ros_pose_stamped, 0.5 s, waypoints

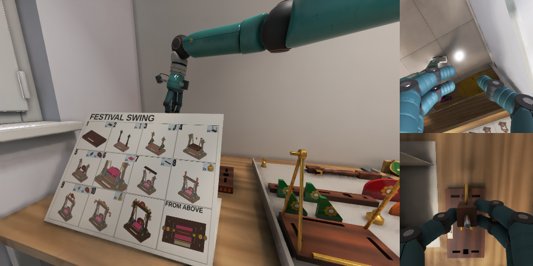R 618 -364 253, 21 11 -97, 54 -84 2, 18, tips 0 -17 144, 12 18 146, -12 17 146. L 361 409 323, 0 0 -100, 100 0 0, 29, tips 0 23 145, 12 -23 147, -12 -23 147. Base. Head -46 11. Camera 173 -67 284, 68 -70 -20, -72 -70 0
right_pose: {position: {x: 0.6177, y: -0.3635, z: 0.2530}, orientation: {x: -0.953, y: -0.278, z: -0.117, w: 0.021}}
right_gripper: {position: 0.0177}
right_thumb: {thumb_x: 0.0000, thumb_y: -0.0173, thumb_z: 0.1442}
right_index: {index_x: 0.0115, index_y: 0.0180, index_z: 0.1462}
right_middle: {middle_x: -0.0115, middle_y: 0.0171, middle_z: 0.1457}
left_pose: {position: {x: 0.3607, y: 0.4090, z: 0.3229}, orientation: {x: -0.706, y: -0.708, z: 0.001, w: 0.002}}
left_gripper: {position: 0.0291}
left_thumb: {thumb_x: 0.0000, thumb_y: 0.0234, thumb_z: 0.1450}
left_index: {index_x: 0.0115, index_y: -0.0226, index_z: 0.1466}
left_middle: {middle_x: -0.0115, middle_y: -0.0230, middle_z: 0.1466}
base: {forward: 0.0000, left: 0.0000, turn_left: 0.000}
head: {pan: -0.801, tilt: 0.200}

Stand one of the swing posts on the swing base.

right_pose: {position: {x: 0.6169, y: -0.3638, z: 0.2397}, orientation: {x: -0.953, y: -0.278, z: -0.117, w: 0.021}}
right_gripper: {position: 0.0029}
right_thumb: {thumb_x: 0.0000, thumb_y: 0.0057, thumb_z: 0.1332}
right_index: {index_x: 0.0115, index_y: -0.0022, index_z: 0.1381}
right_middle: {middle_x: -0.0115, middle_y: -0.0027, middle_z: 0.1370}
left_pose: {position: {x: 0.3605, y: 0.4090, z: 0.3228}, orientation: {x: -0.706, y: -0.708, z: 0.001, w: 0.002}}
left_gripper: {position: 0.0295}
left_thumb: {thumb_x: 0.0000, thumb_y: 0.0237, thumb_z: 0.1451}
left_index: {index_x: 0.0115, index_y: -0.0229, index_z: 0.1467}
left_middle: {middle_x: -0.0115, middle_y: -0.0234, middle_z: 0.1465}
base: {forward: -0.0001, left: 0.0000, turn_left: 0.000}
